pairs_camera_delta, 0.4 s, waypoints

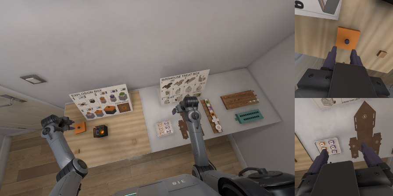R 247 101 806, 0 36 93, 98 -19 7, 94. L -595 219 843, -3 35 93, 30 89 -33, 40. Base. Camera 990, 0 -36 -93

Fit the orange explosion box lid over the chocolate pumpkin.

R: position x=+0 y=+0 z=+0 | L: position x=+5 y=+9 z=+3 rotation rx=-0.4 ry=+1.7 rz=-0.6 | base forward=+0 left=+0 turn_left=+0.0
